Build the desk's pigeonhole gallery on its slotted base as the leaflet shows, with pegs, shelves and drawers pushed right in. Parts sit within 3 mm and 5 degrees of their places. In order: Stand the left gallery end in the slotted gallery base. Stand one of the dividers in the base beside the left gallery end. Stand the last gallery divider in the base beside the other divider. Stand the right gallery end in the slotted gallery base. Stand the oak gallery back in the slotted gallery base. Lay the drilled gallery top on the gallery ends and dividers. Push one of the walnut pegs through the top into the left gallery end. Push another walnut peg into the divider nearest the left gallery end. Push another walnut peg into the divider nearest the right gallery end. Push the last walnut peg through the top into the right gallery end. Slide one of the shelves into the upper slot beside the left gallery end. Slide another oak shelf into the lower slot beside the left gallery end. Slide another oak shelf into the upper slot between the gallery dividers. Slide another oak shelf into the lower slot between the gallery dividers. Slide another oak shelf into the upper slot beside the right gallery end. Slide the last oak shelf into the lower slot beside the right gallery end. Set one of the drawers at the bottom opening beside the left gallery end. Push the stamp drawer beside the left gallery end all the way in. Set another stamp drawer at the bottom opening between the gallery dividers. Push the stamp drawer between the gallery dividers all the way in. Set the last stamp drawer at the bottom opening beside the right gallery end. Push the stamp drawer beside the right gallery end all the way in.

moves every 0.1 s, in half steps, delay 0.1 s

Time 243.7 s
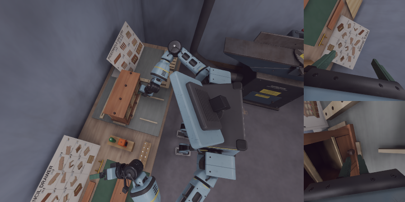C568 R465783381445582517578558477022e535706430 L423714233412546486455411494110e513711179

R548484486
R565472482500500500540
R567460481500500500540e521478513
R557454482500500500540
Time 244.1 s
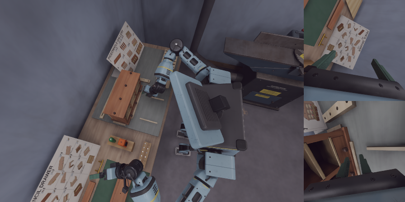C568 R476778378445581517578558477037e538705432 L423714233412546486455411494110e513711179

R542462486500500500540
R526476493500500500540
R514488497500502500537
R508494498
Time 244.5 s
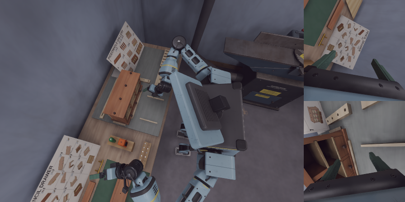C568 R484771375444581517578558477095e541701434 L423714233412546486455411494110e513711179

hold
hold
hold
hold
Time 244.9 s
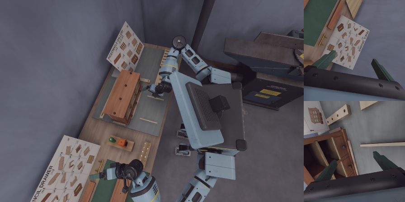C568 R485770375444581517578558476110e541701434 L423714233412546486455411494110e513711179

hold
hold
hold
hold
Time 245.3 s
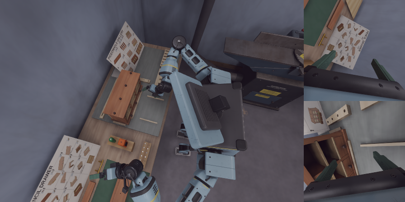C568 R485770375444581517578558476110e541701434 L423714233412546486455411494110e513711179

done
